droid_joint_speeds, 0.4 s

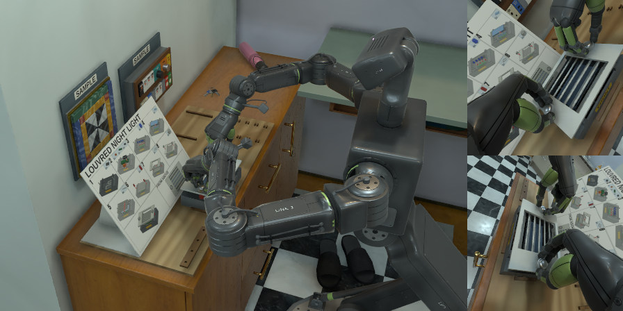R joints 75 50 -78 99 95 -55 -24, 495 -141 94, 2 4 -100, 39 92 4, 16, tips 15 32 124, 24 62 125, 6 62 125, -10 40 59, -21 40 54. L joints 82 32 -89 107 54 -62 49, 503 23 97, 4 -1 -100, -84 54 -4, 15, tips 16 -32 124, 24 -61 125, 6 -63 125, -10 -40 59, -21 -40 53. Torso joints 354. Base. Camera 60 1225 1181, 22 -76 -61, -96 -29 2

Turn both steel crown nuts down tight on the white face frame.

[0.01, 0.04, -0.10, 0.57, -1.47, -0.18, 2.40, 0.98, 0.001, 0.000, 0.000, 0.000, 0.001, 0.000, 0.001, 0.000, 0.002, 0.000, 0.002, -0.002, 0.000, 0.001, -0.002, -0.02, 0.03, 0.09, -0.52, 1.47, 0.36, -2.42, 0.98, -0.003, 0.019, 0.004, 0.000, -0.007, 0.001, 0.002, -0.006, 0.002, -0.001, -0.003, -0.001, -0.001, -0.002, -0.003, 0.000, 0.000, 0.000, 0.000]
